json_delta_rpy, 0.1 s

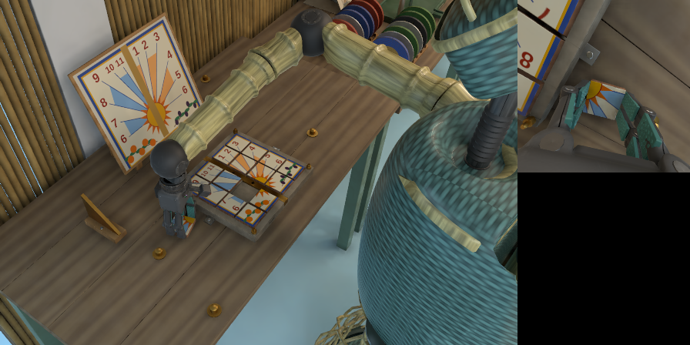R 596 253 25, 0 0 -100, -46 89 0, 56. Base. Camera -109 682 1095, 47 -48 -74, -71 -71 0

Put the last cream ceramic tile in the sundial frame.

{"arm": {"position": {"x": -0.7, "y": -0.7, "z": 6.0}, "grip": 0.47}}
